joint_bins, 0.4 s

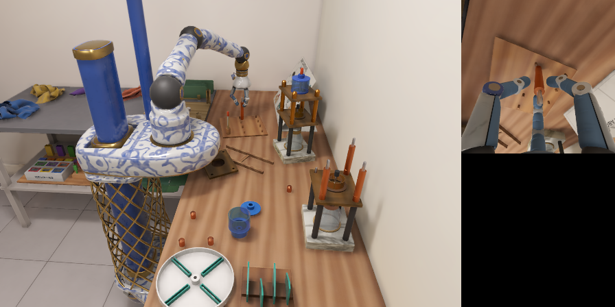R joints -89 67 -43 65 44 63 42, 285 553 103, 1 0 -100, 100 6 1, 32, tips 0 -23 146, 21 12 146, -21 12 147. Torso joints 587. Base. Camera 368 -997 762, -8 84 -53, 100 9 -1

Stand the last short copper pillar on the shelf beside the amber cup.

128 128 128 128 128 128 128 32 128 134 128 124 126 128 133 125 128 128 128 128 128
